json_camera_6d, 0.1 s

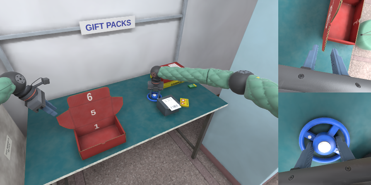R 117 25 1212, -1 79 61, 100 6 -5, 50. L -407 88 759, 39 60 70, 46 53 -71, 30. Base. Camera 773, 1 -79 -61
{"right": {"position": [0.117, 0.025, 1.212], "rotation": [0.073, -0.612, 0.787, 0.997, 0.055, -0.049], "gripper": 0.050}, "left": {"position": [-0.407, 0.088, 0.759], "rotation": [0.797, -0.599, 0.077, 0.464, 0.526, -0.713], "gripper": 0.030}, "base": [0.000, 0.000, 0.000]}

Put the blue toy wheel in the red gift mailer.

{"right": {"position": [0.117, 0.026, 1.212], "rotation": [0.072, -0.611, 0.788, 0.997, 0.053, -0.051], "gripper": 0.047}, "left": {"position": [-0.407, 0.088, 0.759], "rotation": [0.797, -0.599, 0.077, 0.464, 0.526, -0.713], "gripper": 0.030}, "base": [0.000, 0.000, 0.000]}
